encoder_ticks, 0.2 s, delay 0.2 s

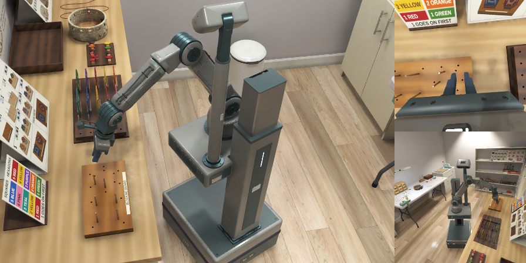R joints -83 26 10 94 -18 44 36, 86 589 117, 14 31 -94, 92 -40 0, 18. Torso joints 388. Base. Camera -1066 977 1458, 56 -42 -71, -56 -82 4
1100,2339,2156,3120,1843,2546,2456,18,388,0,0,2048

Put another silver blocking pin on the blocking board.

1260,2243,2171,3267,1907,2473,2287,18,388,0,0,2048
